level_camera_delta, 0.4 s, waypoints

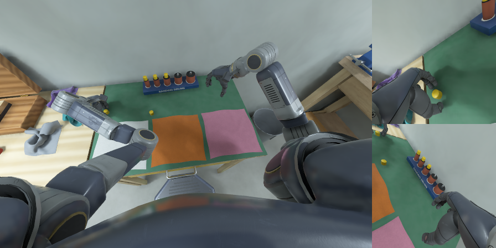R 140 432 431, 0 100 0, -61 0 79, 70, tips 15 4 125, 24 89 125, 6 89 125, -10 40 66, -22 39 59. L -439 556 392, 1 100 0, 31 0 -95, 41, tips 15 -19 124, 24 -75 126, 6 -74 125, -10 -41 66, -21 -39 60. Base. Head -8 61. Camera 1395, 0 87 49, 100 0 0

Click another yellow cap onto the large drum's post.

R500500500500500500501t500500500i500500500r500500500l500500500 L500500500500500500489t500495500i500506500m500505500r500500499l500500500
